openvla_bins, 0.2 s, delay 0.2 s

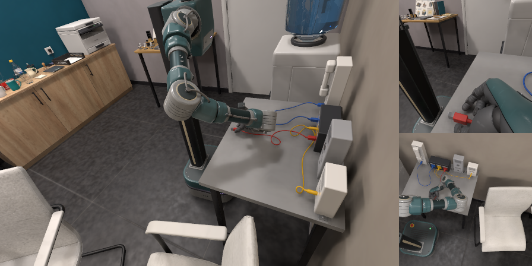R 180 -24 925, -45 49 74, 37 -65 66, 13, tips 15 27 124, 15 67 125, 6 44 74, -10 40 66, -21 39 59. Base. Camera 624, -17 -75 -64

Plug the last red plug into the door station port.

128 128 128 128 128 128 5 128 130 128 129 124 128 128 128 128 128 128 128 128 128 128 128 128 128
